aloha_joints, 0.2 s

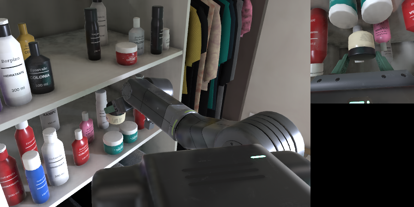R joints -74 15 76 16 35 -20, 253 575 1337, 7 82 -57, -100 8 0, 67. Torso joints 530. Camera -272 -6 1796, 68 54 -50, 63 -77 3
[-1.291, 0.267, 1.321, 0.282, 0.615, -0.350, 0.61, 0.530]

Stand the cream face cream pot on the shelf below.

[-1.292, 0.353, 1.273, 0.349, 0.606, -0.435, 0.52, 0.530]
